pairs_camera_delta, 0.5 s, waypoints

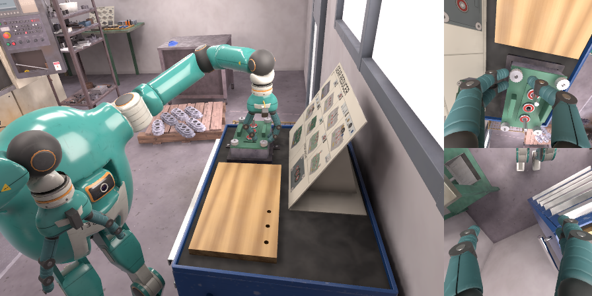R -265 207 585, 8 85 52, 59 -46 66, 126, tips 0 -75 146, 12 74 147, -12 74 147. L 128 -36 957, 8 85 52, -100 4 9, 31, tips 0 25 146, 12 -23 147, -12 -23 147. Base. Camera 1534, -8 -85 -52

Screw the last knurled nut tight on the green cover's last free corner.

R: position x=+0 y=+0 z=+0 index index_x=+0 index_y=+0 index_z=+0 | L: position x=-29 y=-42 z=-31 grip=+30 thumb thumb_x=+0 thumb_y=+15 thumb_z=+0 index index_x=+0 index_y=-15 index_z=+0 middle middle_x=+0 middle_y=-15 middle_z=+0 | base forward=+0 left=+0 turn_left=+0.0
